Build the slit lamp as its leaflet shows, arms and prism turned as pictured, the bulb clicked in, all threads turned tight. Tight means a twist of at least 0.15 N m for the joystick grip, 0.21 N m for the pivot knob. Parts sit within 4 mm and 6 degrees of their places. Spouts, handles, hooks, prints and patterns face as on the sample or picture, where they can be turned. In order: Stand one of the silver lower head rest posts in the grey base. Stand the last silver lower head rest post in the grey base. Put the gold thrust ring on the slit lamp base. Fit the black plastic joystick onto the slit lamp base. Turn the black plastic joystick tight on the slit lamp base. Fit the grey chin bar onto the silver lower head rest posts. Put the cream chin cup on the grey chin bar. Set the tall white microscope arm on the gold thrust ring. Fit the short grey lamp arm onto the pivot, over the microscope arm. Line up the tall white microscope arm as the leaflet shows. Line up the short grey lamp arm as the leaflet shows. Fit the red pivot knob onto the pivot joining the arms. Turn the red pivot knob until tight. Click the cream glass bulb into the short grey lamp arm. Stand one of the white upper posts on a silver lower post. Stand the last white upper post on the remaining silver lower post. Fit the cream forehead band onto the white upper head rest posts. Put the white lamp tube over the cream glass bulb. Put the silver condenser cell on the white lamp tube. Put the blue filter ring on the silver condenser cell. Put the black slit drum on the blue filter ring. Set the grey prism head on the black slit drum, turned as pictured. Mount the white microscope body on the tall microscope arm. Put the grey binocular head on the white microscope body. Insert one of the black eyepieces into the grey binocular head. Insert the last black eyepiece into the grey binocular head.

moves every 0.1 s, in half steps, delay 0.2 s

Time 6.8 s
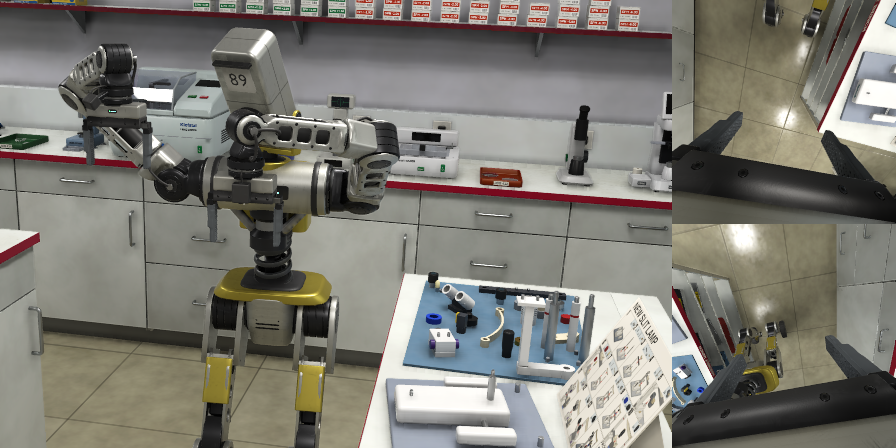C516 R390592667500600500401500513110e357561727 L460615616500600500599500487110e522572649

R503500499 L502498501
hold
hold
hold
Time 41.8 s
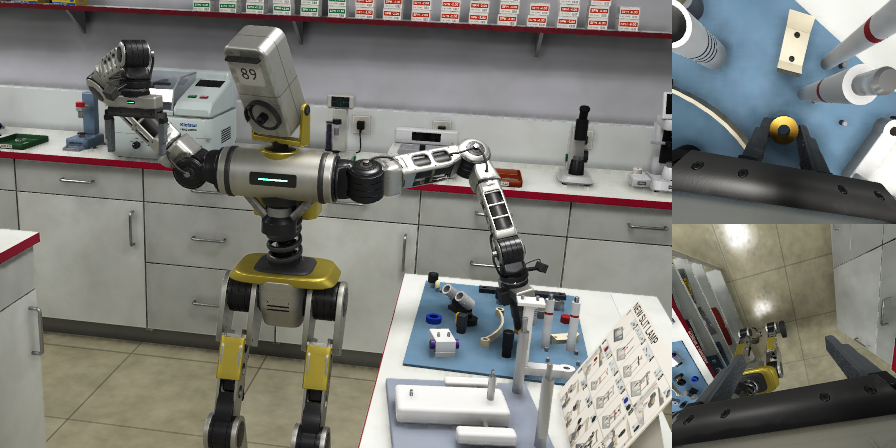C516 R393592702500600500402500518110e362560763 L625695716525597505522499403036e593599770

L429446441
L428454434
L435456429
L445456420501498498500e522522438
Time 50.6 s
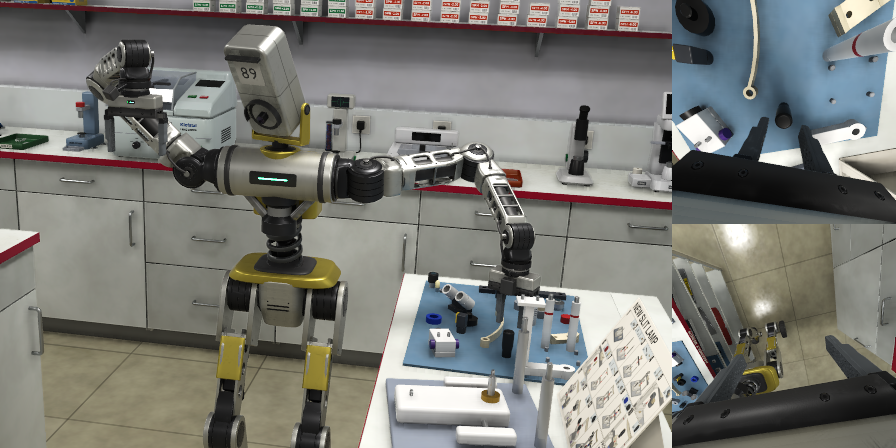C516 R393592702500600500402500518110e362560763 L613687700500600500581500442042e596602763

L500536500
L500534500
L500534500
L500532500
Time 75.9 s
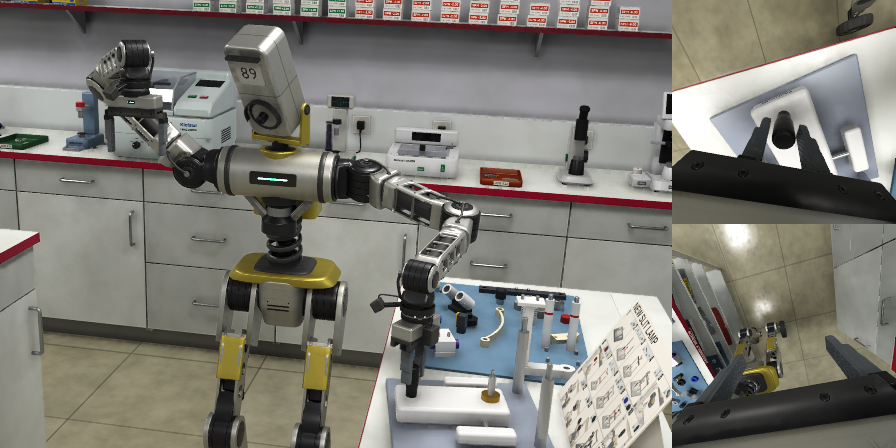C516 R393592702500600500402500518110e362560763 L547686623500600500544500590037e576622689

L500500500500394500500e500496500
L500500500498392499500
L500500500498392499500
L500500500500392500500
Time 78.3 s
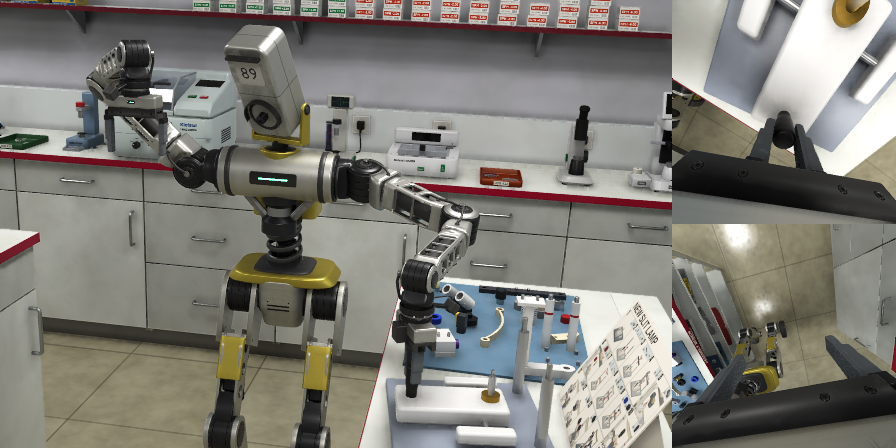C516 R393592702500600500402500518110e362560763 L547686623501600500525500403026e576623689

L500500500500508500500
L500500500500546500490
L500500500500588500500
L500500500500608500500
L500500500500612500500
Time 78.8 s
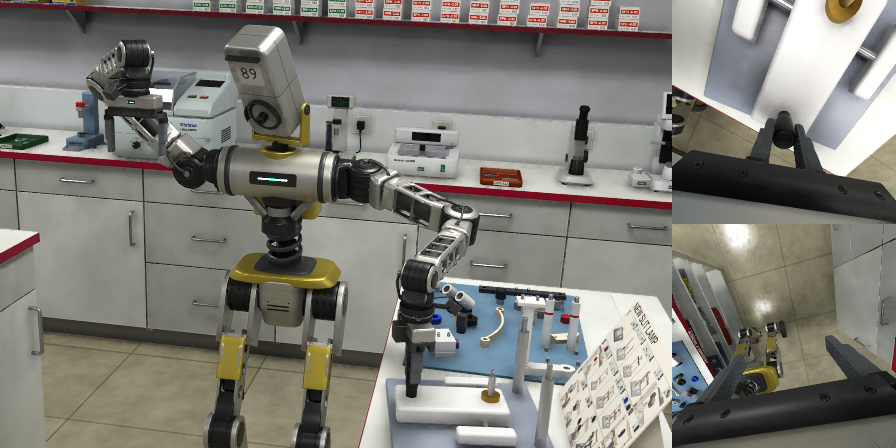C516 R393592702500600500402500518110e362560763 L547686623501600500502500400026e576623689

L500500500500614500500
L500500500500614500500
L500500500500612500500
L500500500500604500500
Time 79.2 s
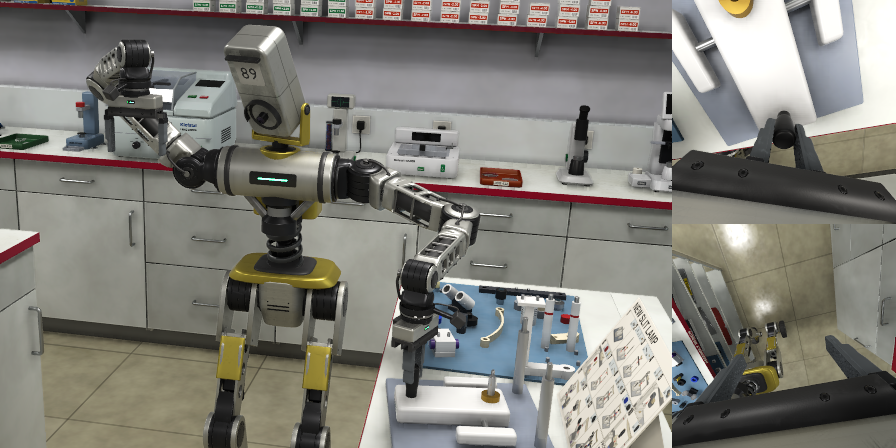C516 R393592702500600500402500518110e362560763 L547686623501600500428500431026e576623689

L500500500500566500500
L500500500500526500500
hold
hold
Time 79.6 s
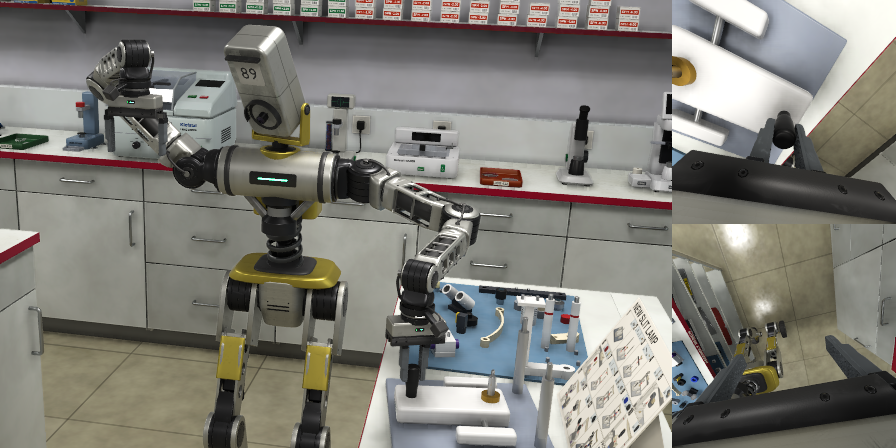C516 R393592702500600500402500518110e362560763 L547686623500600499401500483026e576623689

L500500500500546500500
L500500500501592498500
L500500500501610498500e499492497
L500500500501612498500
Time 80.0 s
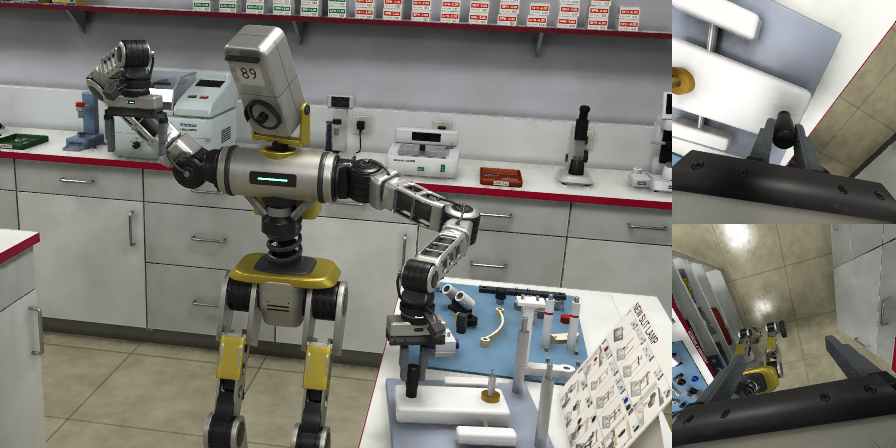C516 R393592702500600500402500518110e362560763 L547686623500600499400500507026e576623689

L500500500501612498500
L500500500501612498500
L500500500501614498500
L500500500501608498500
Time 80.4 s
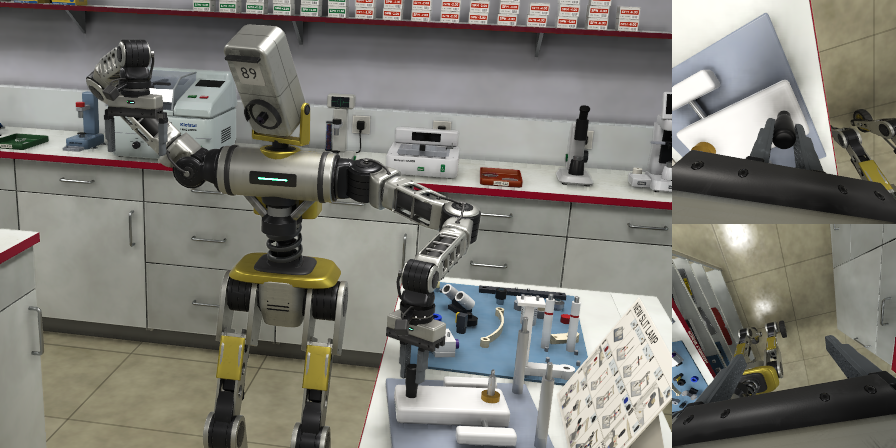C516 R393592702500600500402500518110e362560763 L547686623500600499436500577026e576622689

L500500500500572500500
L500500500500530500500
hold
hold
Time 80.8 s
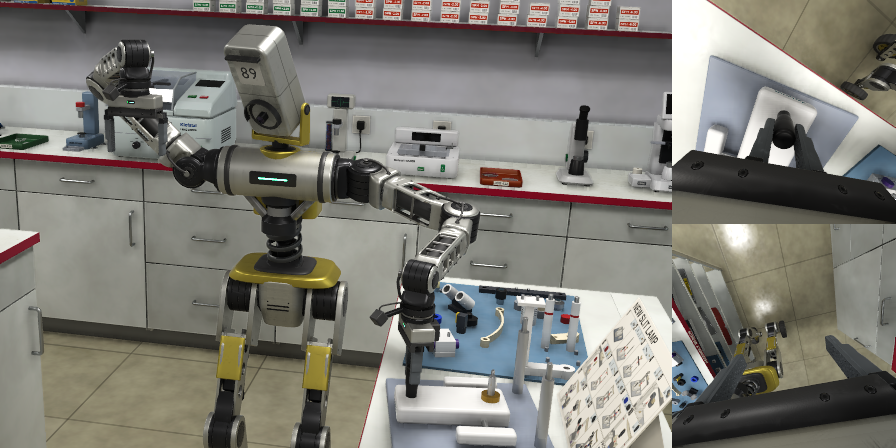C516 R393592702500600500402500518110e362560763 L547686623500600500490500600026e576622689

L500500500500502500510
L500502500499494502500
L500500500500466500500
L502498501498434499500
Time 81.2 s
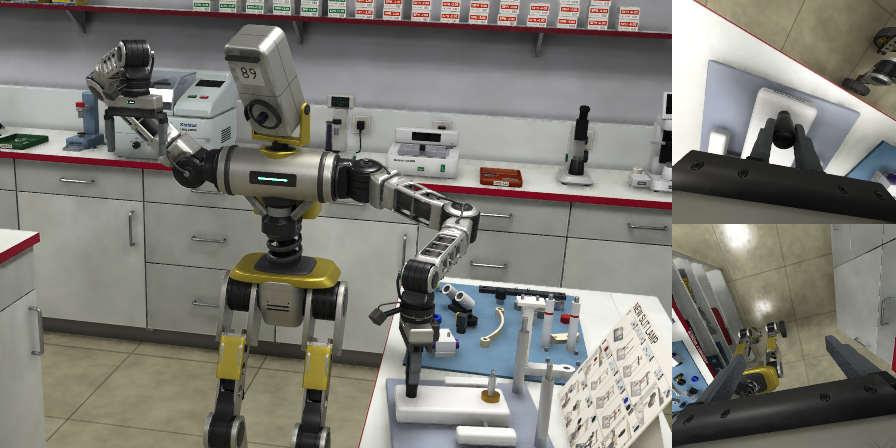C516 R393592702500600500402500518110e362560763 L547686623500600500490500600036e576622689

L500498500498416499500
L500500500500412500500
L500500500500410500500
L500500500500410500500e499496497
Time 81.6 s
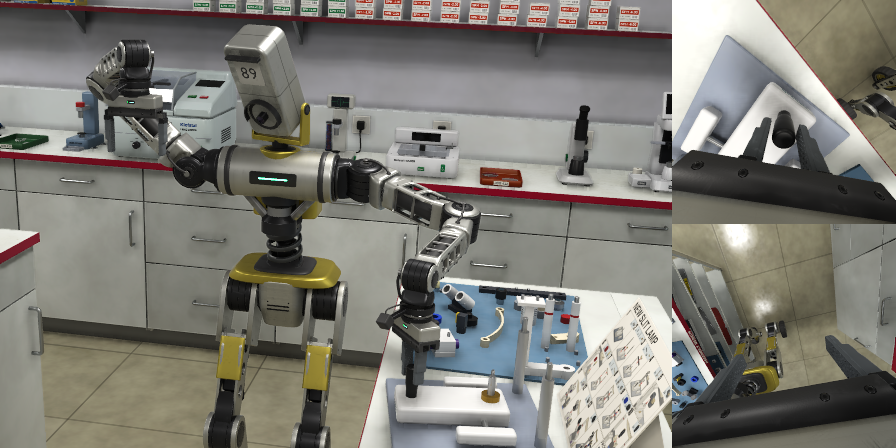C516 R393592702500600500402500518110e362560763 L547686623500600499445501583036e576623689

L500500500500410500500
L501500498499410502500
L500500500500410500500
L500500500500416500500
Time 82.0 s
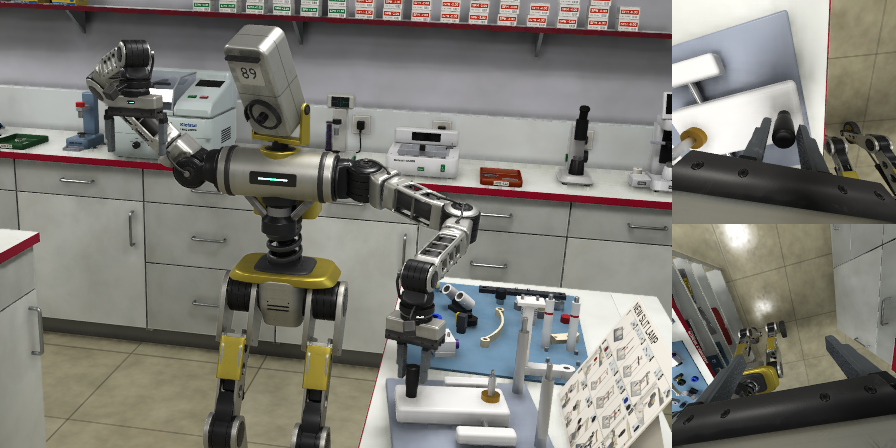C516 R393592702500600500402500518110e362560763 L547686623500600499405501532036e576622689

L498500499500448500500
L500500500500480500500
hold
hold
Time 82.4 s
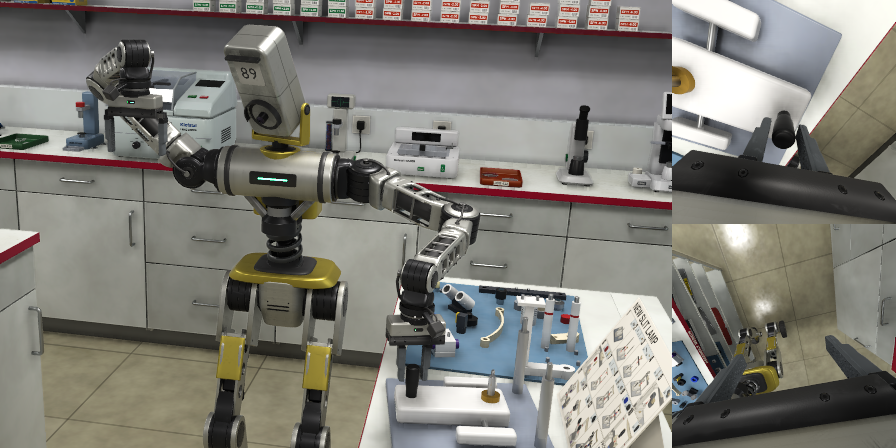C516 R393592702500600500402500518110e362560763 L547686623500600500401500484036e576623689

L500474500
L502446501500500500500
L504430506501494498500
L507430514503486497500
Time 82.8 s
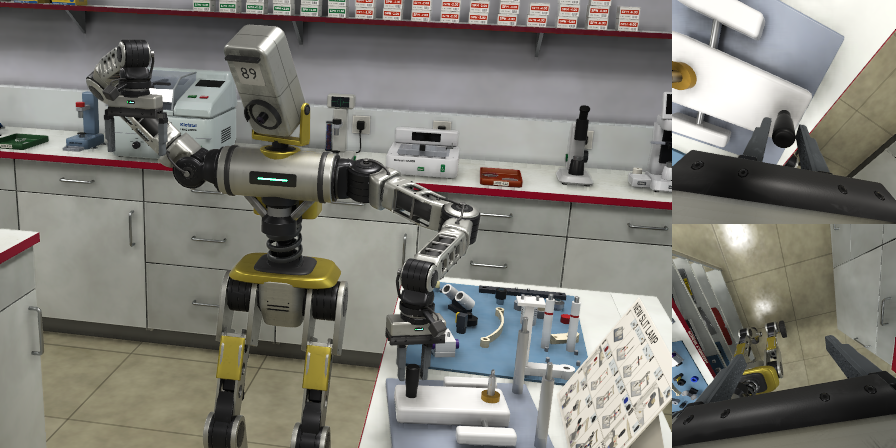C516 R393592702500600500402500518110e362560763 L547682623501600500401500484036e576621689

L514440528506478496500
L524454545508474497500
L535468565509470495500
L543480577509466493522
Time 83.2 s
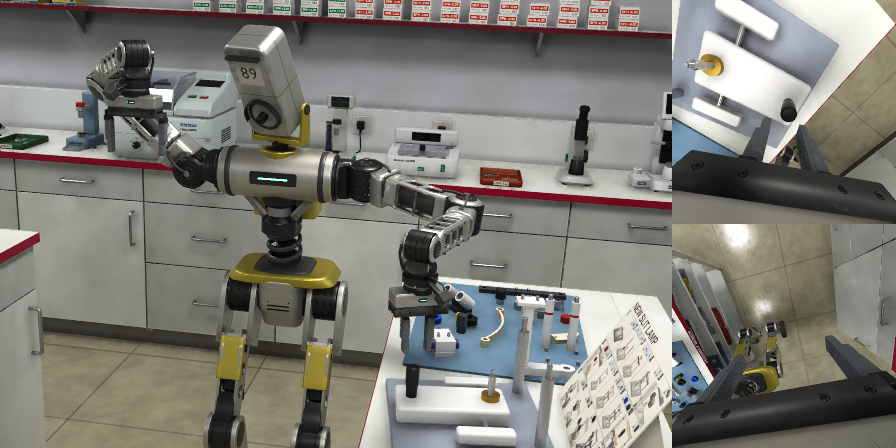C516 R393592702500600500402500518110e362560763 L550669627503600502404503472036e580617692

L545490582509464493500
L546498585509464493500
L547504588508464492500
L547506588508464491500
